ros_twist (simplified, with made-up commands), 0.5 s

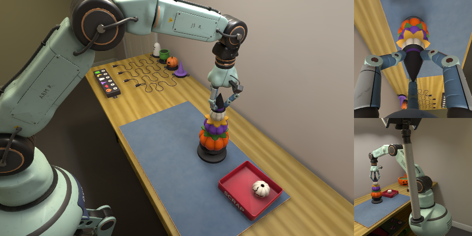R 587 -77 273, 0 0 -100, -76 65 -1, 30, tips 0 -23 146, 20 12 146, -20 11 146. Base. Camera 147 -530 746, 38 65 -66, 86 -51 -1

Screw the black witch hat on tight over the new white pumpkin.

twist: {linear: {x: 0.000, y: 0.000, z: 0.000}, angular: {x: 0.02, y: -0.01, z: -2.09}}
gripper: {position: 0.015}
thumb: {thumb_x: 0.000, thumb_y: 0.000, thumb_z: 0.000}
index: {index_x: 0.000, index_y: 0.001, index_z: 0.002}
middle: {middle_x: 0.000, middle_y: 0.000, middle_z: 0.002}
cmd_vel: {linear: {x: 0.000, y: 0.000}, angular: {z: 0.000}}
